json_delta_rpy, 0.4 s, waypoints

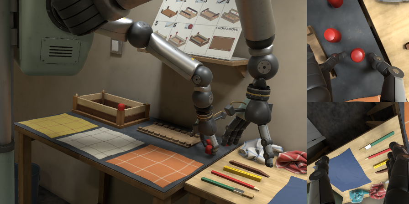R 508 -381 167, 0 0 -100, 0 100 0, 126, tips 0 -75 145, 23 74 147, 0 74 147, -23 74 147. L 659 -45 24, 38 12 -92, -8 -98 -16, 44, tips 0 31 145, 23 -100 131, 0 -31 146, -23 -103 129. Base. Camera -138 -969 480, 48 85 -24, 88 -47 9

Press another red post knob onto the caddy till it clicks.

{"right": {"position": {"x": 0.3, "y": 0.4, "z": 0.0}, "rotation": {"roll": -0.1, "pitch": 0.0, "yaw": 0.0}}, "left": {"position": {"x": 1.5, "y": 1.9, "z": -1.4}, "rotation": {"roll": -2.7, "pitch": 0.4, "yaw": 0.3}, "grip": 0.27, "thumb": {"thumb_x": 0.0, "thumb_y": -6.3, "thumb_z": 0.0}, "index": {"index_x": 0.0, "index_y": -2.4, "index_z": -1.5}, "middle": {"middle_x": 0.0, "middle_y": 5.4, "middle_z": 1.0}, "ring": {"ring_x": 0.0, "ring_y": 0.9, "ring_z": 0.5}}, "base": {"forward": -0.4, "left": -0.2, "turn_left": 0.0}}
